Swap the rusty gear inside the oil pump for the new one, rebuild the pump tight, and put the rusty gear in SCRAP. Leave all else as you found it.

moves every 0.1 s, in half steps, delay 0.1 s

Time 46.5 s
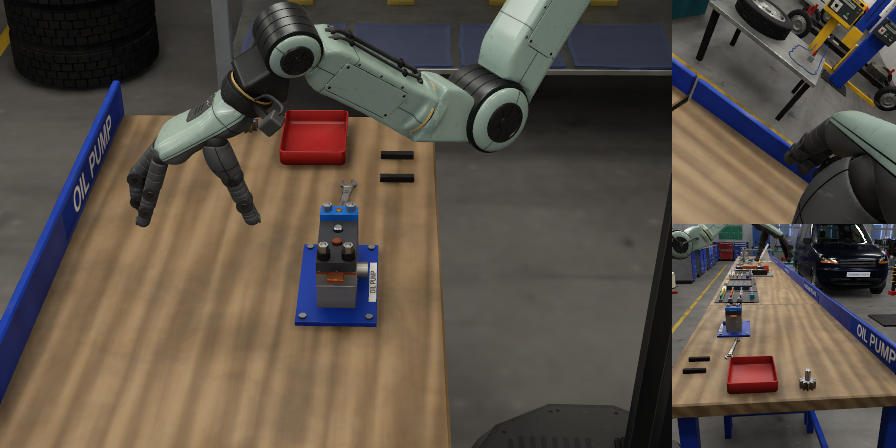C534 R452696548500600500400500506115t519487648i527625649m505626650r484626645e546682589

hold
B495500500
B484500500
B470500500
B461500500
B461500500
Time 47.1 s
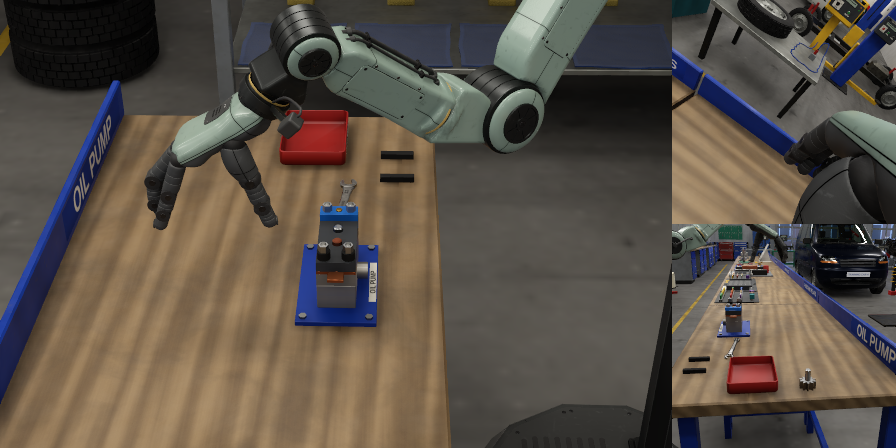C534 R463696547501600500400501506115t519487648i527625649m505626650r484626645e558682588

B469500500
B483500500
hold
hold
hold
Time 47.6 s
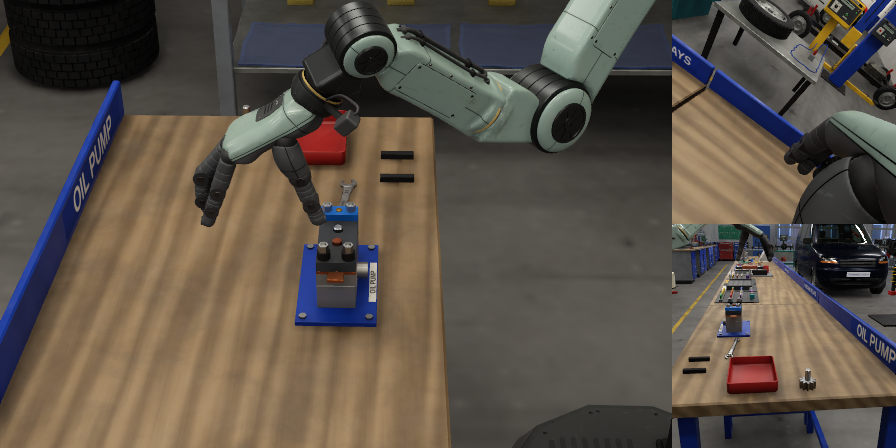C534 R472696547500600500400500506115t519487648i527625649m505626650r484626645e567682588

hold
hold
hold
hold
hold
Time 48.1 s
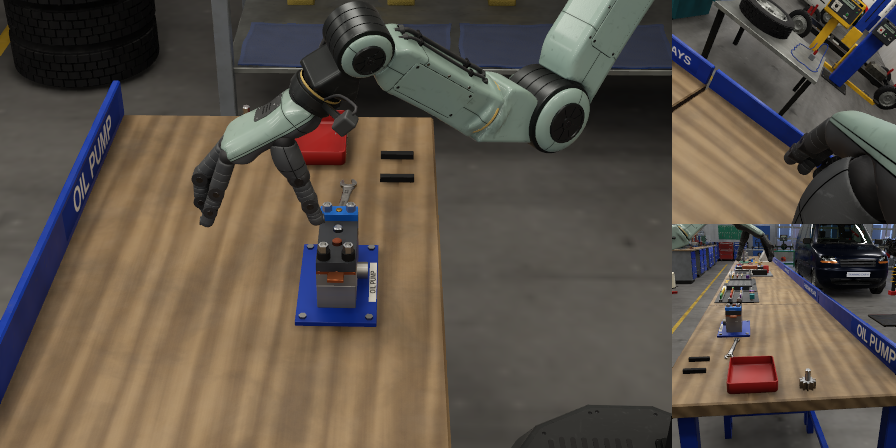C534 R472696547500600500400500506115t519487648i527625649m505626650r484626645e566682588

R500500500
hold
Rm500498500
Ri497500500m500477498r500488501
Ri495500500m501448482r500451492
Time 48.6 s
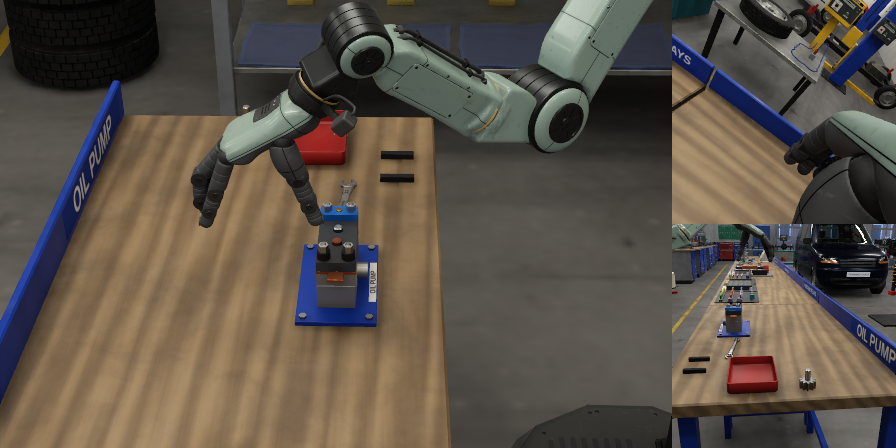C534 R472696547500600500400500506115t519487648i527625649m505618650r484623646e566682588

Ri493500499m502437455r502430465
Rm502455450r503442438
Rm502481466r503474446
Rm501496487
Rm500499493r500500492
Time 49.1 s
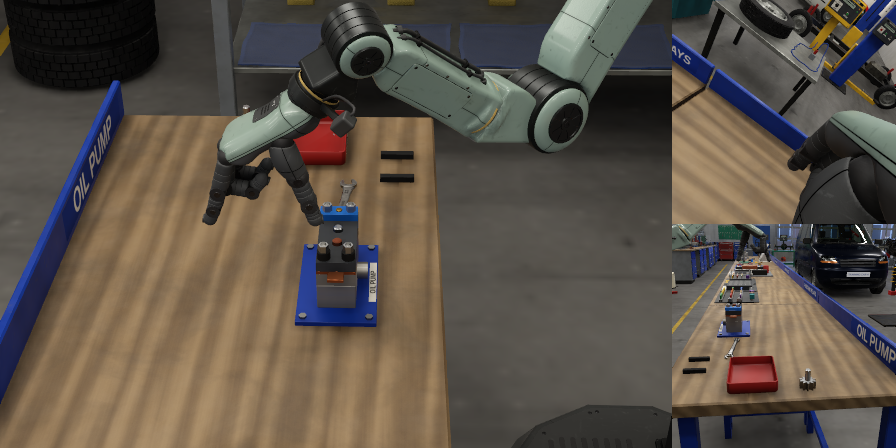C534 R472696547500600500400500506081t520487647i520621650m508553595r486548582e566682588

Ri500501500m500500494
R505504506500504500500t500503501i500497500
R514508518500512500500t500507501i500493500
R524516532500520500500t500510501i500491500
R532526545500528500500t500511500i500491500
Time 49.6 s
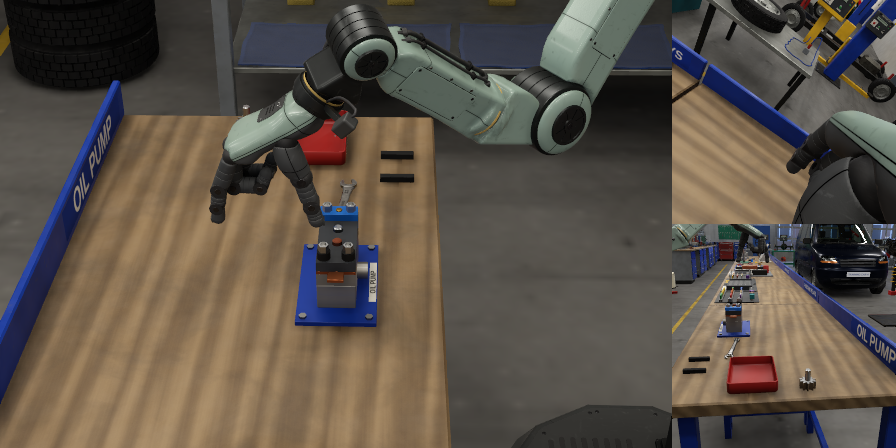C534 R475698550500600500401500514070t520494649i520613650m508553590r486548580e569684589

R541532556500536500500t500510500i500490500
R549536565500542500500t500510500i500490498
R553538570501546498500t500510500i500489492
R552540572501546498500t500510495i501490486
R552540572503546500500t500511488i502491484
